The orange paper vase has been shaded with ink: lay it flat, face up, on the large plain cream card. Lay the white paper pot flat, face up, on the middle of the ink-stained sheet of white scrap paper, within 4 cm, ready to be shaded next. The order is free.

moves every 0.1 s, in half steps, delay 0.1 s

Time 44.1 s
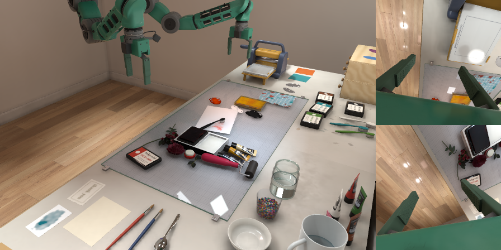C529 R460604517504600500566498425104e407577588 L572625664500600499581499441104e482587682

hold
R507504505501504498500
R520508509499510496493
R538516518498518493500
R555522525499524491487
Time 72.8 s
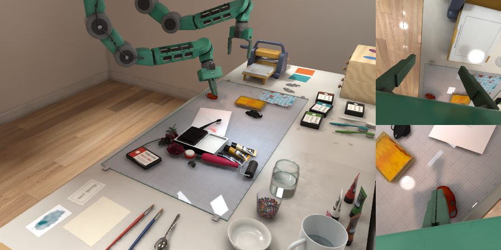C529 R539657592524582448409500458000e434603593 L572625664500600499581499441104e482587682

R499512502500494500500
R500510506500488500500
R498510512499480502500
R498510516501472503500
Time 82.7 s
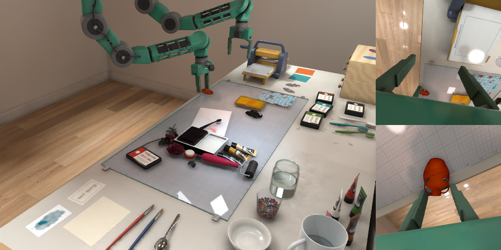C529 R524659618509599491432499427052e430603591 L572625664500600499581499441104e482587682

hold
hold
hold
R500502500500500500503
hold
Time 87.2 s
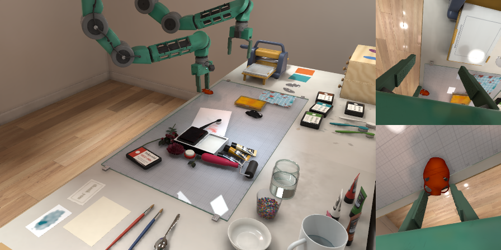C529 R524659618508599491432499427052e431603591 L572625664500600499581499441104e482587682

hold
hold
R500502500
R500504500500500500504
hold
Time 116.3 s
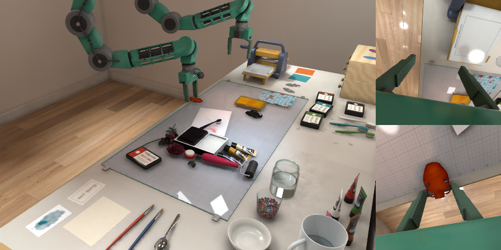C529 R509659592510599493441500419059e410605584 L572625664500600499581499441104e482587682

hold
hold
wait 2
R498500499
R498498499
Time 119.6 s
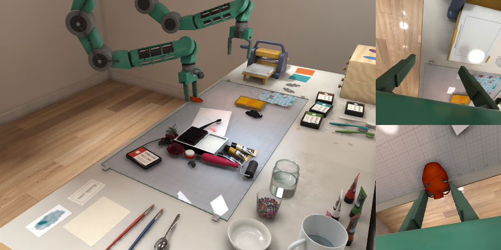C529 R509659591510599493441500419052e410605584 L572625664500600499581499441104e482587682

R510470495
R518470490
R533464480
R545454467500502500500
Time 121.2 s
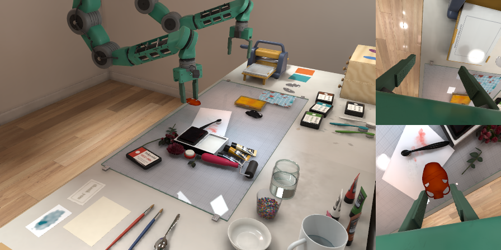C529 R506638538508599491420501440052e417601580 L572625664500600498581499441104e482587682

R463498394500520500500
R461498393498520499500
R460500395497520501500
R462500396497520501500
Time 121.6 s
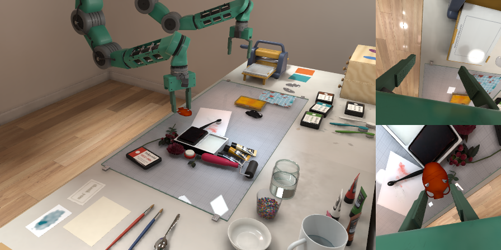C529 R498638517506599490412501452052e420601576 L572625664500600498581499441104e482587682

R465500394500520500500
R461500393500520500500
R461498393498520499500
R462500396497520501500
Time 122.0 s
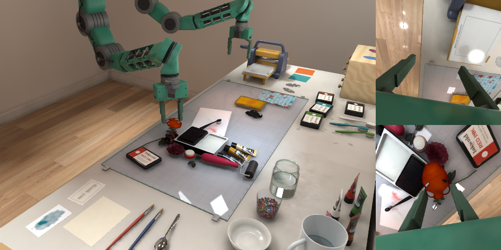C529 R491638498505599490407500463052e424599568 L572625664500600498581499441104e482587682

R462500396497520501500
R462500396500520500500
R463498405500518500500
R468498417498516499500
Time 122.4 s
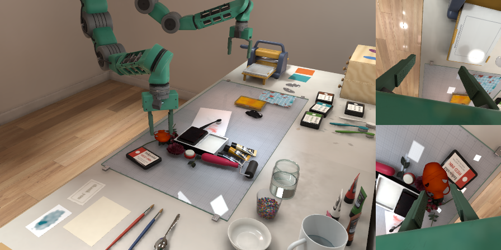C529 R482638474502599489402500478052e428596557 L572625664500600498581499441104e482587682

R478498437498512499500
R485502457498508499500
R493500476
hold
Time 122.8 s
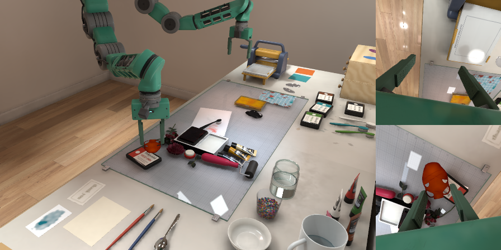C529 R477638461502599489401500487052e430593548 L572625664500600498581499441104e482587682

hold
hold
hold
hold
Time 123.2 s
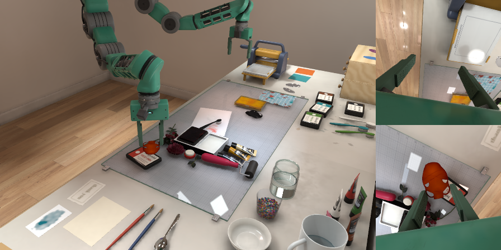C529 R476638459502599488401500488052e430592548 L572625664500600499581499441104e482587682

B500499500
B500497500
R498500499 B500495500
B500494500
B500493500
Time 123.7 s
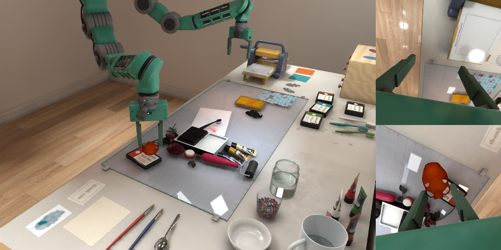C529 R475638457502599488401500488052e429592547 L572625663500600499581499441104e482587681

B500491500
B500490500
B500490500
B500490500
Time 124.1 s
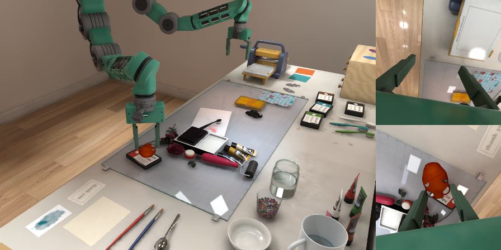C529 R473638454502599488401500488052e427593543 L570625659500600498581499441104e480587678

B500490500
B500490500
B500491500
B500492500
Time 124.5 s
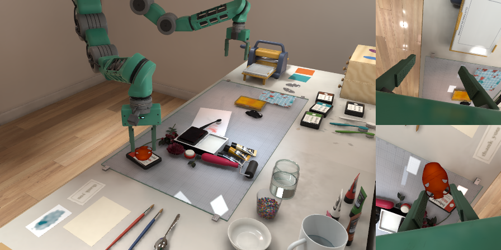C529 R471638450502599488401500488052e425593540 L567625656500600499581499441104e478587674

B500492500
B500493501
B500494501
B500496500
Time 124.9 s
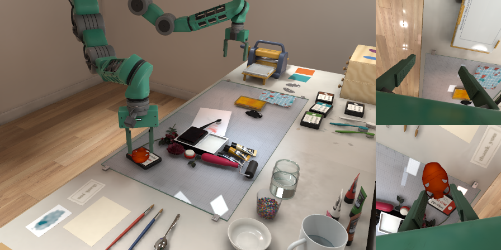C529 R469638448502599488401500488052e423593537 L566625653500600499581499441104e476587671

hold
hold
B500499500
B500497500
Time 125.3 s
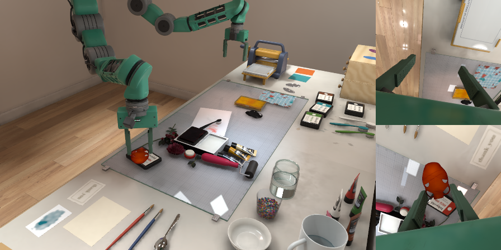C529 R469638447502599488401500488052e423593536 L565625653500600499581499441104e475587670

B500496500
B500494500
B500493500
B500492500
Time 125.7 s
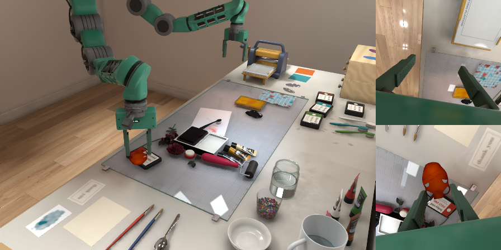C529 R468638445502599488401500488052e422593534 L564625651500600499581499441104e474587669

B500491500
B500491500
B500490500
B500490500
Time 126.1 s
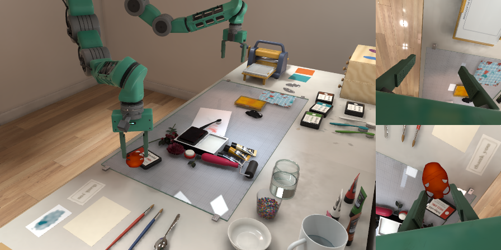C529 R466638442502599488401500488052e420593531 L562625647500600499581499441104e472587666

B500490500
B500490500
B500491500
B500492500
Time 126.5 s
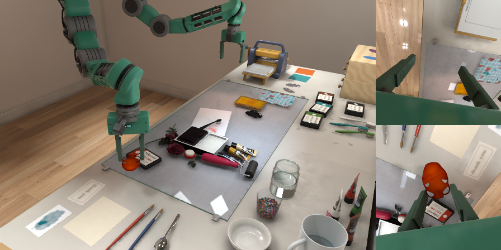C529 R463638438502599488401500488052e417593527 L560625644500600499581499441104e470587662

B500493500
B500494500
B500495500
hold
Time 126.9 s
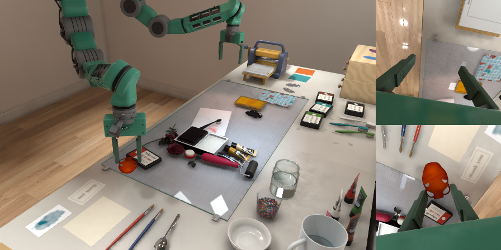C529 R462638435502599488401500488052e416593525 L558625641500600499581499441104e468587659

B500499501
hold
B500498500
B500496499
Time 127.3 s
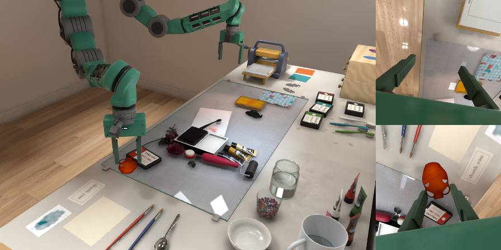C529 R462638435502599488401500487052e415593524 L558625641500600499581499442104e468587659

B500495500
B500494500
B500493500
B500492500
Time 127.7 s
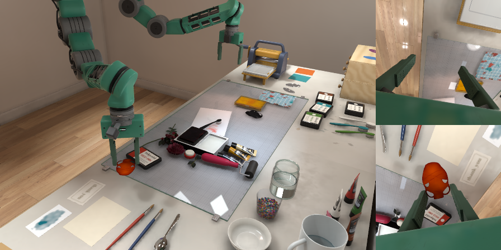C529 R461638433502599488401500487052e414593522 L557625639500600499581499442104e467587657

B500490500
B500490500
B500490500
B500490500
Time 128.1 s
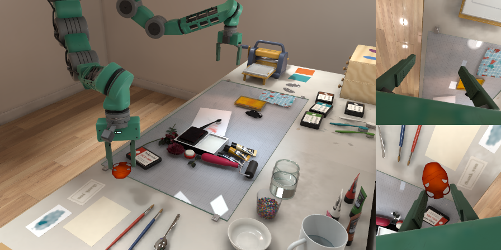C529 R458638429502599488401500488052e412593519 L554625635500600499581499441104e465587653

B500490500
B500490500
B500491501
B500492501
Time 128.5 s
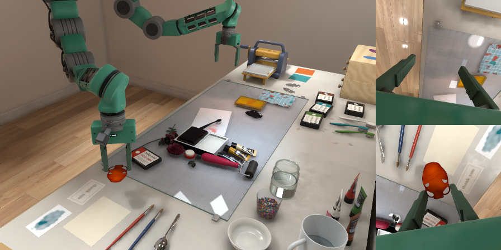C529 R456638426502599488401500488052e410593515 L552625632500600499581499441104e462587650

B500493500
B500495500
B500496500
hold
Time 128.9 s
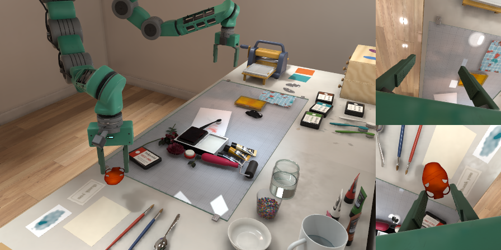C529 R455638423502599488401500487052e408593512 L551625629500600499581499442104e461587647

B500499500
B500499500
B500498500
B500496500
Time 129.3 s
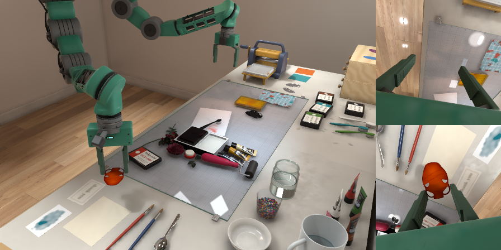C529 R455638423502599488401500487052e408593512 L550625629500600499581499442104e460587647

B500495500
B500493500
B500492500
B500491500
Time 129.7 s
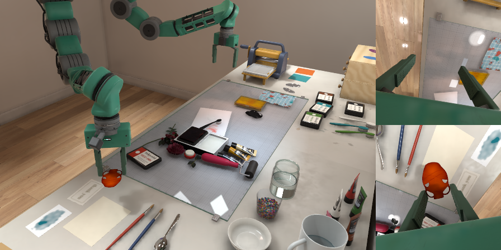C529 R454638421502599488401500487052e407593510 L549625627500600499581499442104e459587645

B500491500
B500490500
B500490500
B500490500
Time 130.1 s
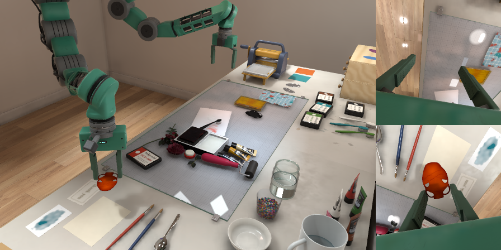C529 R451638417502599488401500487052e405593507 L547625623500600499581499442104e457587641

B500490500
B500491500
B500492500
B500493500
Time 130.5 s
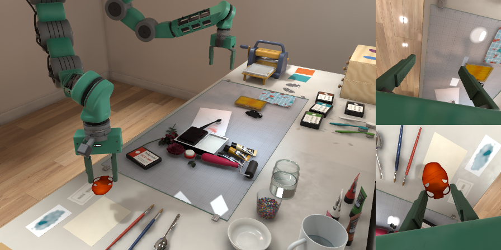C529 R449638414502599488401500487052e403593503 L545625620500600499581499442104e455587638

B500493500
B500495500
B500497500
B500498500
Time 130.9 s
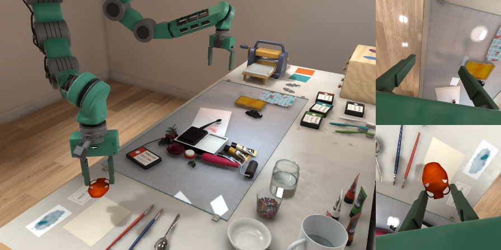C529 R447638411502599488401500487052e401593500 L543625617500600499581499442104e453587635

hold
B500497500
B500495500
B500492500
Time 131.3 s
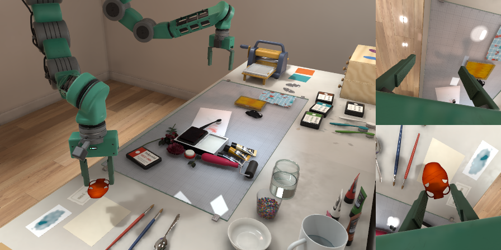C529 R447638411502599488401500487052e401593500 L543625617500600499581499442104e453587634

B500492500
B500492500
B500494500
hold
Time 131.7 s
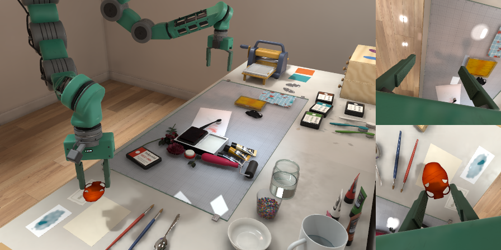C529 R445638408502599488401500487052e399593497 L541625613500600499581499442104e451587631

hold
hold
hold
R500514500
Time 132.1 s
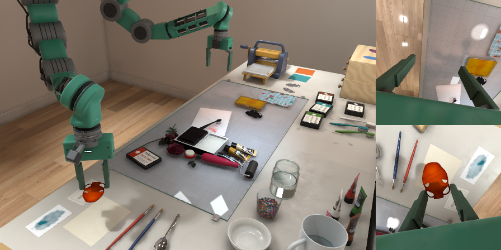C529 R445638408502599488401500487052e398593496 L541625613500600499581499442104e451587631

R500530500
R499546504
R499552502
R499548502500502500500
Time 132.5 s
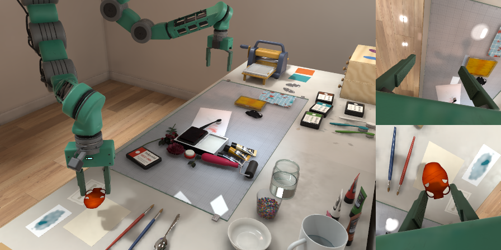C529 R445644408502599488401500487052e398594497 L541625613500600499581499442104e451587631

R501536503
R501520503
hold
hold
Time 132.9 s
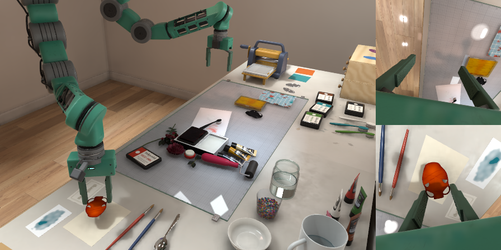C529 R445651408502599488401500488052e398595498 L541625613500600499581499442104e451587631

hold
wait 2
R502512494
R505524491
R505526493
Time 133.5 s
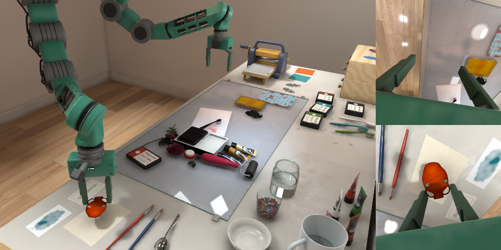C529 R445651408502599488401500488052e398595498 L541625613500600499581499442104e451587631

R503524497499498502500
R503522499
R503520499500500500500
R500512500
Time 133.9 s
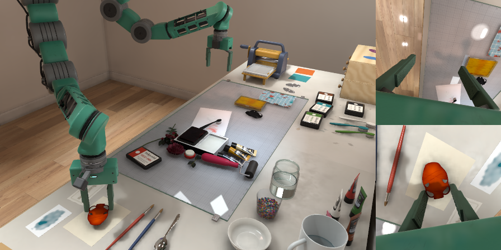C529 R446656407501599488401499487052e399595497 L541625613500600499581499442104e451587631

R498504499500500500510
hold
hold
hold
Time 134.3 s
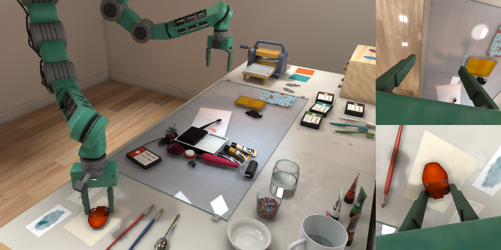C529 R446658407501599488401499488052e399595497 L541625613500600499581499442104e451587631

hold
hold
hold
hold
R500488500
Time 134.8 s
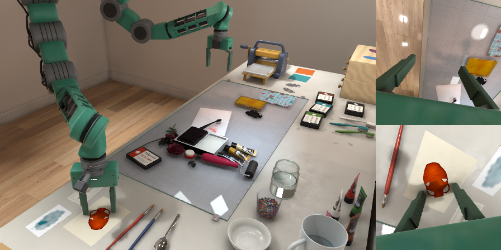C529 R446658407501599488401499488062e399595497 L541625613500600499581499442104e451587631

R499476502
R501468503498500499500
R499468508494500500508
R497464514490500499500
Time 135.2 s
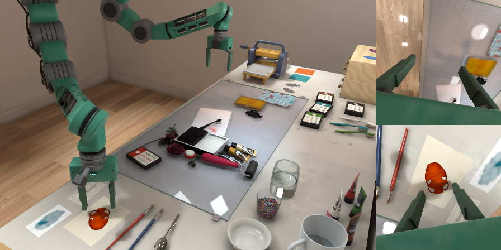C529 R446653407501599487401500488062e398595497 L541625613500600499581499442104e451587631

R497458520484500498517
R496448528478500496500
R496440535473500497528
R494440534472500496500
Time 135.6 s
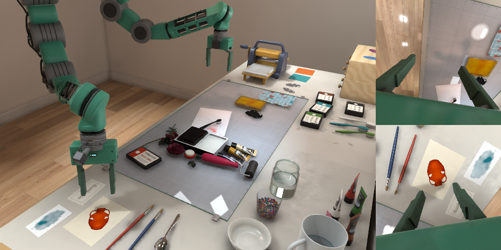C529 R446645411503597476401500487065e395599505 L541625613500600499581499442104e451587631

R496446530475500498500
R498458525482500498500
R498470516488500498500
R499486508494500498500
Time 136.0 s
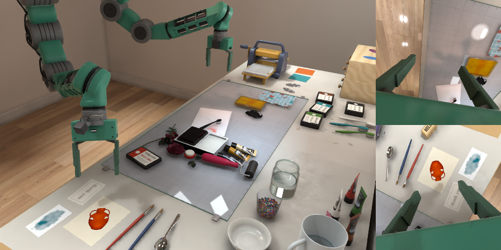C529 R445634418505591459401500487090e389602517 L541625613500600499581499442104e451587631

hold
hold
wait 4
R501502498
hold
